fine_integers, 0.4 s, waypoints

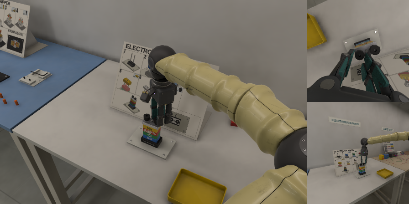R 753 -29 141, 0 0 -100, 53 85 0, 31. Base. Camera 200 -351 744, 65 41 -64, 54 -84 1
75320,-2923,14124,-8616,-30204,56,3086,0,0,0

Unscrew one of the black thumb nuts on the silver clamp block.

74390,-3538,14197,-18890,-25064,43,3085,15,0,0
